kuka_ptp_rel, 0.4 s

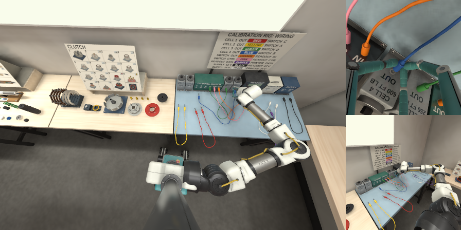R joints 113 67 -120 100 71 -49 -57, 729 -460 47, 55 -3 -83, -12 99 -11, 6, tips 0 -18 198, 3 4 198, -4 3 198. Torso joints 288. Base. Camera 106 -3 927, 36 5 -93, 13 -99 -1

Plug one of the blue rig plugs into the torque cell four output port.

PTP_REL {A1 -0.57, A2 -1.49, A3 0.37, A4 -2.07, A5 1.01, A6 0.38, A7 -0.76}
GRIP(52.6)
SET_thumb({thumb_x 0.0, thumb_y 7.1, thumb_z -4.1})
SET_index({index_x -8.0, index_y -4.7, index_z -6.6})
SET_middle({middle_x 7.3, middle_y -4.6, middle_z -7.1})
